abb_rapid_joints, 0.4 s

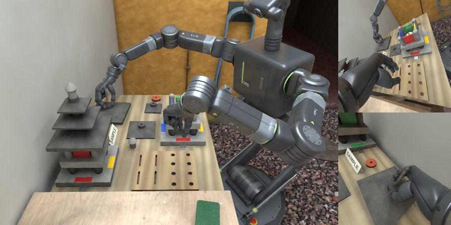R joints 107 51 -116 64 119 -39 5, 660 -355 46, -2 31 -95, 100 5 -1, 27, tips 14 25 124, 24 67 126, 7 68 125, -10 41 58, -21 41 52. L joints 94 36 -59 76 108 -92 -44, 536 148 196, 0 0 -100, -1 100 0, 20, tips 15 -29 125, 23 -64 125, 7 -64 125, -10 -40 66, -21 -39 59. Torso joints 216. Base. Camera 857 695 700, -37 -74 -56, -89 45 0
T_ROB_R: MoveAbsJ [107.2,51.0,-115.8,64.2,118.9,-38.8,5.1], vmax, fine, tool0;
T_ROB_R: g_MoveTo 27.0;
T_ROB_R: Set_thumb [14.2,25.5,124.2];
T_ROB_R: Set_index [24.3,66.8,125.6];
T_ROB_R: Set_middle [6.6,68.2,125.4];
T_ROB_R: Set_ring [-9.5,40.7,57.8];
T_ROB_R: Set_little [-21.4,41.0,52.3];
T_ROB_L: MoveAbsJ [93.8,36.1,-59.4,76.5,108.4,-91.9,-44.4], vmax, fine, tool0;
T_ROB_L: g_MoveTo 20.0;
T_ROB_L: Set_thumb [14.6,-29.0,124.9];
T_ROB_L: Set_index [23.4,-64.0,125.5];
T_ROB_L: Set_middle [6.7,-64.0,125.3];
T_ROB_L: Set_ring [-10.3,-40.4,66.2];
T_ROB_L: Set_little [-21.1,-39.1,59.3];
Set_torso [216.1];
Set_base [0.0,0.0,0.0];

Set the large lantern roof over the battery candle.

T_ROB_R: MoveAbsJ [117.7,52.5,-118.8,70.6,117.0,-43.8,11.4], vmax, fine, tool0;
T_ROB_R: g_MoveTo 12.2;
T_ROB_R: Set_thumb [20.0,68.1,103.4];
T_ROB_R: Set_index [20.7,43.6,116.7];
T_ROB_R: Set_middle [5.2,45.9,115.4];
T_ROB_R: Set_ring [-10.3,42.5,55.7];
T_ROB_R: Set_little [-21.4,41.9,50.5];
T_ROB_L: MoveAbsJ [93.9,36.3,-59.3,76.8,108.4,-91.9,-44.3], vmax, fine, tool0;
T_ROB_L: g_MoveTo 20.3;
T_ROB_L: Set_thumb [14.7,-28.7,124.0];
T_ROB_L: Set_index [23.3,-64.2,125.5];
T_ROB_L: Set_middle [6.7,-63.8,125.9];
T_ROB_L: Set_ring [-10.3,-40.4,66.3];
T_ROB_L: Set_little [-21.5,-39.1,58.7];
Set_base [0.0,-0.1,0.0];
